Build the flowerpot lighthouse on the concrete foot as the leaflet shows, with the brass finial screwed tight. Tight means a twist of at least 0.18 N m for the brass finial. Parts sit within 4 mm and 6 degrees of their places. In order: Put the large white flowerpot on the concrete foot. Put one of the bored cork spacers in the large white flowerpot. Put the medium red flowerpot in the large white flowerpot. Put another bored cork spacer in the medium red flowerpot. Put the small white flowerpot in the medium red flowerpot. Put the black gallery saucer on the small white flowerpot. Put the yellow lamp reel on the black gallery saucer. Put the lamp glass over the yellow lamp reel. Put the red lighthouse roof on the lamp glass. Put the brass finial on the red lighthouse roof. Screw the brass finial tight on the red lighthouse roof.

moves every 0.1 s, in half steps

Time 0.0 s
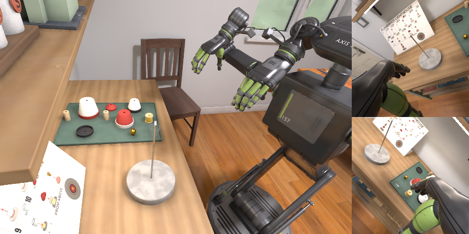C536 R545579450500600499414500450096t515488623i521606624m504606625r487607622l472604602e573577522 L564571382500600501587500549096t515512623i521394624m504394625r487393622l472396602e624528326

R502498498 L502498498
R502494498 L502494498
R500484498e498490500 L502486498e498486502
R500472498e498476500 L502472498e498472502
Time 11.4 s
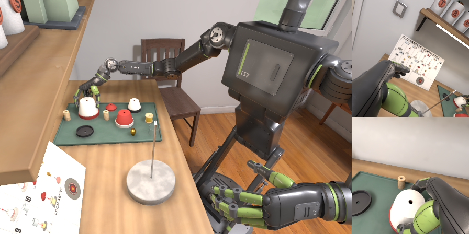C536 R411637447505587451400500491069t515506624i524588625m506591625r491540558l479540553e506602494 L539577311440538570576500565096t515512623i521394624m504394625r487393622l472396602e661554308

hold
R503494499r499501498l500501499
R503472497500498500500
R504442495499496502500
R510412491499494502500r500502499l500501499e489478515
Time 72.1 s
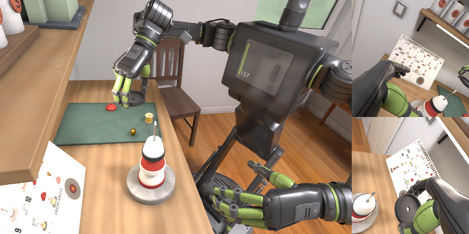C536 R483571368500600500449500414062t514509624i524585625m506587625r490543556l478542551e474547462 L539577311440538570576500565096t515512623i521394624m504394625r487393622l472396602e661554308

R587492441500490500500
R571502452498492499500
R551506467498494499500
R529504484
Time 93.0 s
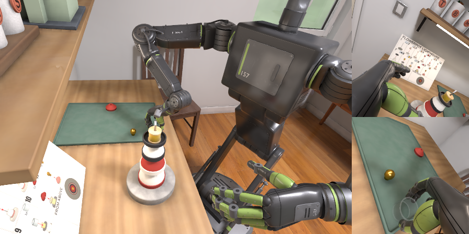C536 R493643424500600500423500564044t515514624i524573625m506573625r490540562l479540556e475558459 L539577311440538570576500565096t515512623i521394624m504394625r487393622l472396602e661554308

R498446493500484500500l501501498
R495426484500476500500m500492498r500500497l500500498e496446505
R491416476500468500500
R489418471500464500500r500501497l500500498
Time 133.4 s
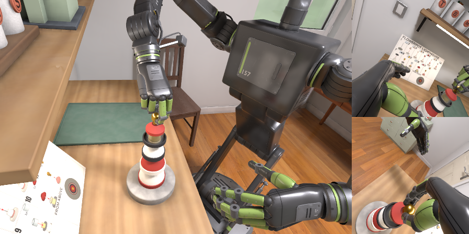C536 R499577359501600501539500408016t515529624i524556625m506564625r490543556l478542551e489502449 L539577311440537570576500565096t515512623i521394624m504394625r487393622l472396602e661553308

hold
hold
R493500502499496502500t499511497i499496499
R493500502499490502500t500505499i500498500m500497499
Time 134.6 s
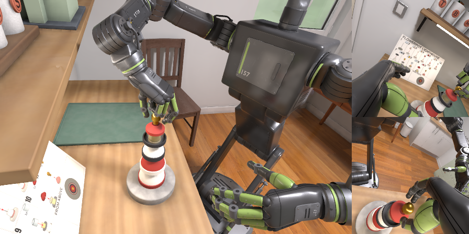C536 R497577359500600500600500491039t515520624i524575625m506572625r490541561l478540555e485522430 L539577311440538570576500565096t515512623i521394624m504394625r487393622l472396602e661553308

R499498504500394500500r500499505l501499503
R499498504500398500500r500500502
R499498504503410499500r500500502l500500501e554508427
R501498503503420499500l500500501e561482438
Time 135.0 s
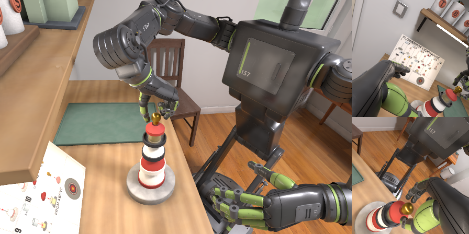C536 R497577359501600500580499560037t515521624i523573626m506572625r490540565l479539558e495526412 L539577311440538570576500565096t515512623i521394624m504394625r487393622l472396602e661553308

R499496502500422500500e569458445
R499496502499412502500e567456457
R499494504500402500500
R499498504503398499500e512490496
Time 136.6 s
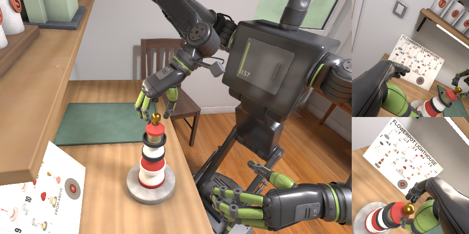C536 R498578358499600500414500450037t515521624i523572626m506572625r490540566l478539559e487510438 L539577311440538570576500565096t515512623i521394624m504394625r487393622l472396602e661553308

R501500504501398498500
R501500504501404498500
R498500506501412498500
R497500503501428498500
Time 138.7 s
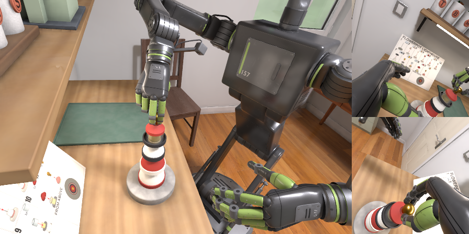C536 R498578359500600500494500400021t515527624i524561626m506564625r490540566l478539559e478522456 L539577311440538570576500565096t515512623i521394624m504394625r487393622l472396602e661553308

R501498504500502500500t501512497
R499496502498518499500i499494498m499494498r500500497l501501497
R499496502498540499500t500509498r500500497
R501496503500562500500l500500498e507484473
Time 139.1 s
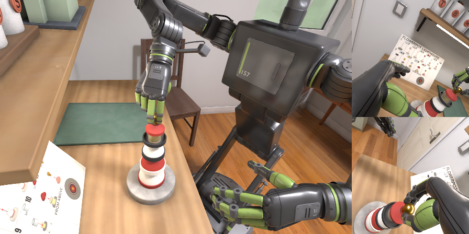C536 R498578359500600500480500402019t515528624i524560626m506564625r490540562l479540556e479521455 L539577311440538570576500565096t515512623i521394624m504394625r487393622l472396602e661553308

R501496503500582500500m500494498r500500497l500500498
R500496500499596502500t501510497m500493497l500500498
R499496502499602502500t502511497i499494498m500492497r500501497l500501498
R501494503497604501500t502513497i499493498r500501497l500501498
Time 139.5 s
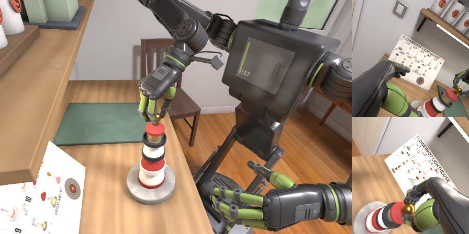C536 R498578358500600500423500437018t515529624i524560625m506564626r490540559l479540553e483515442 L539577311440538570576500565096t515512623i521394624m504394625r487393622l472396602e661553308

R501494503497604501500m500491497l500501498e548472408
R501494503500604500500r500501498e553474410
R501494504500604500500t502513496m500491496l500501499
R501496504500604500500r500501499
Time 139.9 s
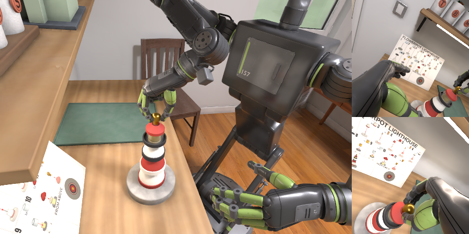C536 R497578358500600500400500509018t515530624i524560626m507565626r490542556l478541551e493511424 L539577311440538570576500565096t515512623i521394624m504394625r487393622l472396602e661553308

R503496505500606500500e545512429
R503496505500606500500e553500436
R503496505500604500500
R504494506498604499500
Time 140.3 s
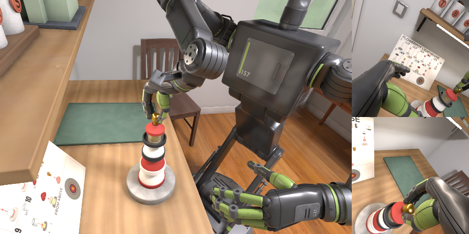C536 R497578358499600500437499578018t515530624i525560626m507565626r490542556l478542551e502514411 L539577311440538570576500565096t515512623i521394624m504394625r487393622l472396602e661553308

R504496506498604499500e524530461
R504496506498604499500e531514464
R506496506498604499500e529506472
R506496506496604499500e507512485
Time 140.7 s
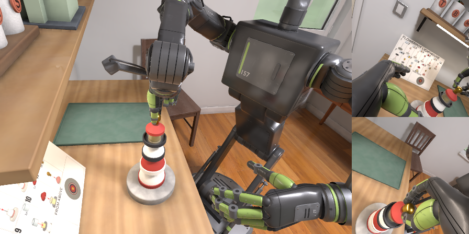C536 R497578359499600501510499599018t516529624i525560626m507564626r490542556l478542551e507517405 L539577311440538570576500565096t515512623i521394624m504394625r487393622l472396602e661553308

R505498504496604499500e477528505
R505500504496604499500e449540527
R505500504496604499500
R503500503496604499500
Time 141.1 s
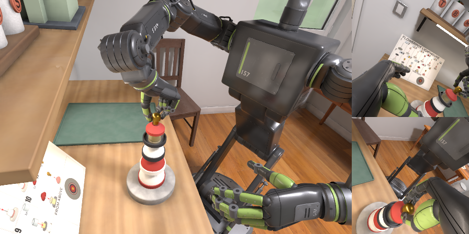C536 R497578359500600501577500564018t517529624i525559626m507564625r490542556l478542551e498521411 L539577311440538570576500565096t515512623i521394624m504394625r487393622l472396602e661553308

R506500502498606499500t500511497i498494498m499493497r500501500e443494574
R504500501498604499500t500509498i498495498m499494498
R502500501496604501500t500510497
R502502501496604501500t500512497i499495498m500494498
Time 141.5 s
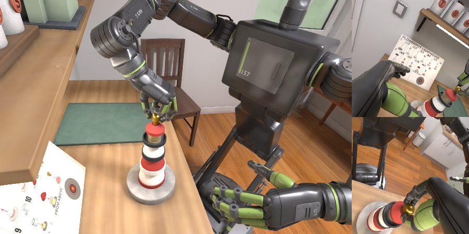C536 R498578359500600501600500490018t517528624i524559625m506563625r490543556l478542551e488517429 L539577311440538570576500565096t515512623i521394624m504394625r487393622l472396602e661553308

R500500500496604501500t500514496i499494498
R500500500497604501500t500513497i499495499e492460586
R500500500497604501500t500514497m500493498
R499498502496592501500t500514496i499494498m499493497e518448548
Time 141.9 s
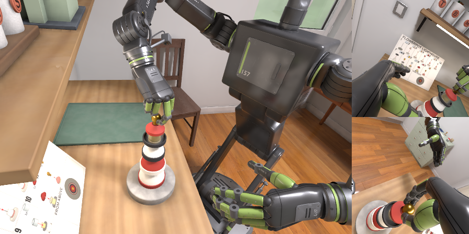C536 R498578359500600501570501429018t516528624i524559625m507563625r490543556l478542551e486507446 L539577311440538570576500565096t515512623i521394624m504394625r487393622l472396602e661553308

R499498502496568501500
R497498501496542499500t501514496m499492496e518472508
Rt502512497i498495499m500492497
Rt502510498i499496499m500494498
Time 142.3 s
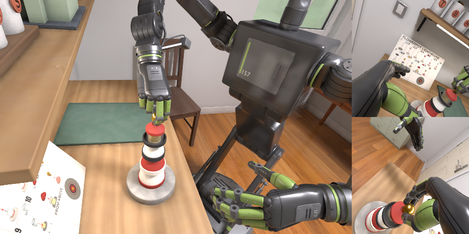C536 R498578359500600500533500406017t515529624i524559625m506563625r490543556l478542551e490500450 L539577311440537570576500565096t515512623i521394624m504394625r487393622l472396602e661553308

Rt501511497m500493497
Rt501512497i499494498m500492497
Rt500506499i499497499m500496499 L501500504
R499498504500494500500t499500500i499500500m499500500 L501506504
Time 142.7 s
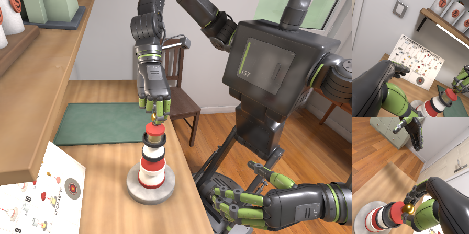C536 R498578359500600499534499406019t516528624i524560626m506564626r490543556l478542551e490500450 L539577311440538570576500565096t515512623i521394624m504394625r487393622l472396602e661553308

R499500504502480501500t500498500i500502500m500502500 L499514504
R499500504502462501500t500496500i500504500m500504500 L496518505
R499500504500438500500t500491500i500513500m500509500r500499502l500499501 L494522506
R499500504500414500500i500513500m500507500r500498504l500500503 L492526510
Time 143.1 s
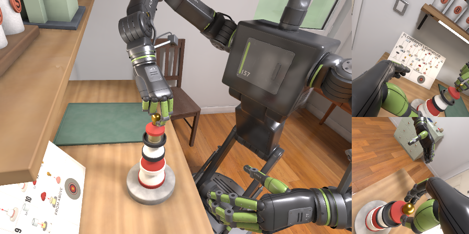C536 R498578359500600500565500424033t516522624i524569626m506571626r490542557l478541552e485509449 L538582311440538570576500565096t515512623i521394624m504394625r487393622l472396602e660554308

R499500502503402499500t500497500i500508500r500499503l500499504 L491528514
R501500503503396499500i500501500r500499506l501497504 L489528515
R503498503503396499500l501498505 L489528515
R503496503503396499500t499501500r500499505 L487528519
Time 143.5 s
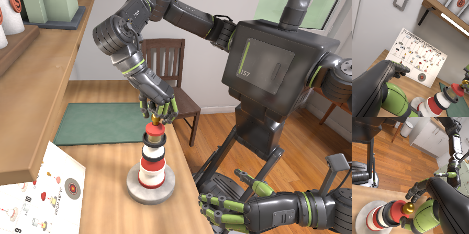C536 R497578359500600500600500492037t516521624i524573626m506573626r490541564l479539558e484521433 L535589314440538570576500565096t515512623i521394624m504394625r487393622l472396602e658558307

R504496501503396499500r500500502 L482526521
R501498503502398501500m500499500r500500502l500500501 L482524523500500500500
R501496503502404501500l500500501 L482520523
R501496503502414501500e557496433 L482518521
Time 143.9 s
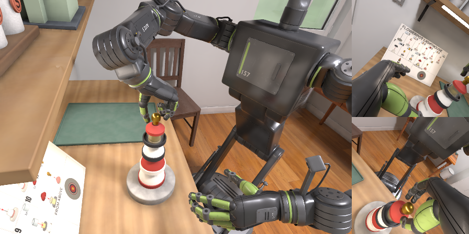C536 R497578359501600499579499561037t515521624i524572626m506572626r490540566l478539559e493527414 L531595319440537571576500565096t515512623i521394624m504394625r487393622l472396602e654561306

R501496503502422501500e566466442 L483514520
R501494503501416503500e572452448 L483514520
R499492502501404503500 L482516523
R501496504502398501500 L479518525
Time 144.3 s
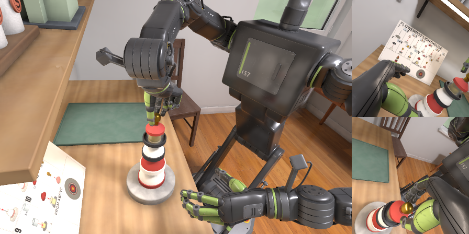C536 R497578358500600500525500597036t515521624i524572626m506572626r490540566l478539559e506518405 L527599323440537571576500565096t515512623i521394624m504394625r487393622l472396602e649563305

R501498504503398499500e499492504 L477518526
R499500502503398499500e477506518 L476516528
R498498499500398500500e473500525 L476516528
R500496500500396500500 L476516528
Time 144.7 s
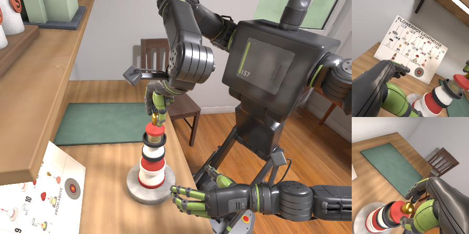C536 R497578358500600500450500586036t515521624i524572626m506572626r490540566l478539559e503517409 L522603328440537570576500565096t515512623i521394624m504394625r487393622l472396602e643565304

R502496501500396500500 L478514528
R504498501500396500500 L480514529
R504498501500398500500 L478514528
R501498503500398500500 L476514528
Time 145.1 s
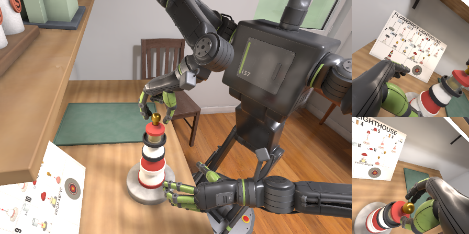C536 R498578358500600500403500525036t515521624i524572626m506572626r490540566l478539559e497510419 L517607333440537570576500565096t515512623i521394624m504394625r487393622l472396602e636565303

R501498504501398498500 L476514528
R503498505503398499500 L476512528
R503498505502398501500 L476512528
R503498503500396500500 L478512526
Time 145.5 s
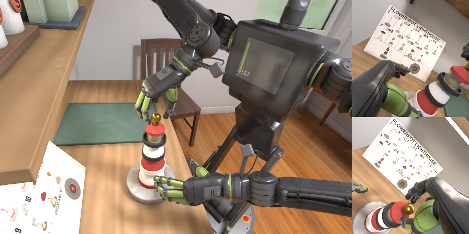C536 R498578358499600501413500450036t515521624i524572626m506572626r490540566l478539559e488510436 L511610339440537571576500565096t515512623i521394624m504394625r487393622l472396602e628566302

R501500504501398498500 L481510525e473514504
R500500506501402498500 L485508520e480514504
R498500506501410498500 L488506517
R499500504501420498500 L491504514
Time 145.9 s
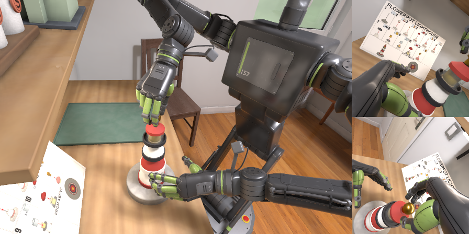C536 R498578359499600501461500408036t515521624i524572626m506572626r490540566l478539559e481517452 L508612342440538570576500565096t515512623i521394624m504394625r487393622l472396602e623568303

R499500502499436497500 L494502511
R499500502499456497500 L496502507
R500498500500480500500 L498500506
R502498501500494500500
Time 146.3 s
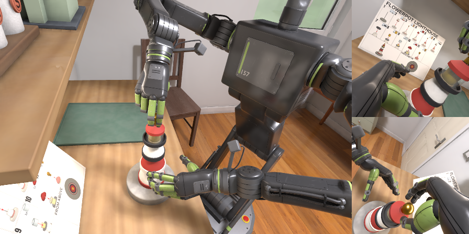C536 R498578359500600500494500400036t515521624i524572626m506572626r490540566l478539559e478522456 L507613344440538570576500565096t515512623i521394624m504394625r487393622l472396602e621569303

hold
hold
L502498501
Rt500504500i500495500m500496500 L501498503t500497501i500503501m500504500r500504500l500502501
R501500503500504500500t500505500i500493500m500494500 L490506516t500496501i500505501m500505500r500505500l500503502
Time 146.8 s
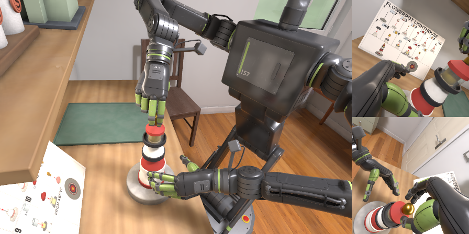C536 R498578359500600500494500400032t515523624i524570626m506570626r490540566l478539559e478522456 L507613344440538570576500565096t515511624i521396625m504396625r488396622l472397603e621569303

R501498503500506500500t500505500i500493500m500494500 L476514532t500495501m500505500r500505500
R501498503t500504500i500493500m500494500 L468520544t500494500i500506500m500505500r500505500
Rt500504500i500493500m500494500 L465520547t500494500i500505500m500505500r500505500l500503502
Rt500504500i500493499m500494499 L468520546t500495500i500505500m500505500r500505500l500504502
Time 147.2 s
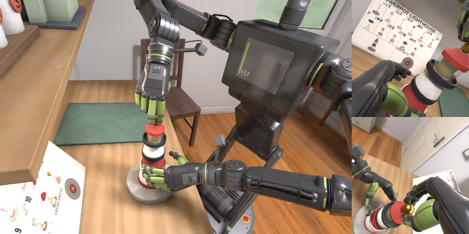C536 R498578359500600500492500400021t515527625i524562626m506564626r490540566l478539559e478522456 L500618353440537570576500565084t515503624i521404625m504403625r488402622l472400605e612572305

Rt500502500i499497499m500497499 L471518541t500494500i500505500m500505500r500505500
Rt501514496i498492497m500492496r500500498l501500499 L483510526t500494500i500505500m500505500r500505500l500502501
Rt502526491i497487495m500487494r500500497l501500497 L494502511t500494500i500505500m500505500r500505500l500502501
Rt503531488i497484494m499484493 Lt500494500i500505500m500505500r500500501
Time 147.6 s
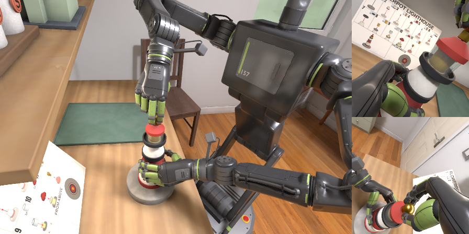C536 R498578359500600500492500400018t515529624i524560625m507563626r490540564l479539557e478522456 L496620358440537570576500565071t515496624i521410625m504409625r488407621l472403606e606574307

R501498503500502500500t502524491i498487495m499487494r500500497l501500497 Lt500495500i500505500m500505500r500499500l501503501
R502496501500520500500t502520493i498489496m499489495r500500497 Lt500495500i500505500m500505500l501504502
R502496501499542502500l500500498 Lt500495500i500505500m500501500r500499500
R502496501499566502500r500500497l500500498e508486469 Lt499500500i500505500l500510502
